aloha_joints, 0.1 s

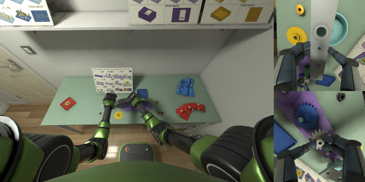R joints -32 17 64 -35 -64 -110, 537 5 875, -5 2 -100, -89 45 5, 12, tips 0 -15 129, 12 14 131, -12 13 130. L joints -3 1 88 -16 -52 -155, 535 223 901, -1 0 -100, 96 29 -1, 42, tips 0 30 145, 12 -30 147, -12 -30 146. Torso joints 803. Base. Head 0 57. Camera 104 1 1795, 54 0 -84, 0 -100 0
[-0.049, 0.019, 1.532, -0.277, -0.904, -2.699, 0.34, 0.000, 0.030, 0.145, 0.012, -0.030, 0.147, -0.012, -0.030, 0.146, -0.560, 0.289, 1.117, -0.614, -1.118, -1.920, 0.09, 0.000, -0.015, 0.129, 0.012, 0.014, 0.131, -0.012, 0.013, 0.130, 0.803, 0.000, 0.000, 0.000, 0.001, 1.000]

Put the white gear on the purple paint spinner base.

[-0.049, 0.019, 1.533, -0.277, -0.905, -2.699, 0.22, 0.000, 0.014, 0.141, 0.012, -0.017, 0.143, -0.012, -0.016, 0.142, -0.569, 0.292, 1.091, -0.651, -1.101, -1.882, 0.00, 0.000, -0.013, 0.128, 0.012, 0.010, 0.129, -0.012, 0.011, 0.129, 0.803, 0.000, 0.000, -0.001, 0.001, 1.000]
